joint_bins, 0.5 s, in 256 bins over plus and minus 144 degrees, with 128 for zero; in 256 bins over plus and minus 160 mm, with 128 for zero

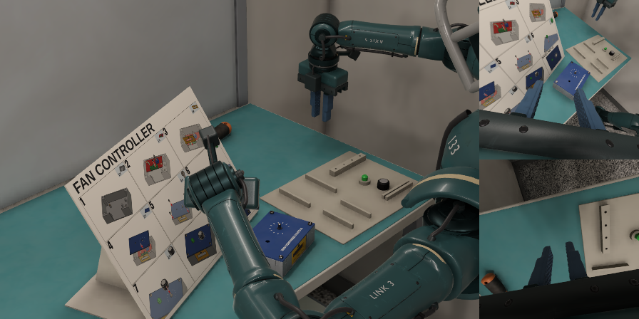R joints 89 47 -86 67 -95 92 122, 573 -366 955, 3 -4 -100, -98 20 -4, 22. L joints 87 82 -75 121 -61 50 -29, 436 215 1084, 40 -71 -58, -87 -49 0, 50. Torso joints 373. Base. Camera -204 1121 1783, 49 -72 -49, -83 -55 -2

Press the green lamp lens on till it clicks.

127 138 126 152 119 123 117 51 128 128 128 128 128 128 128 115 128 128 128 128
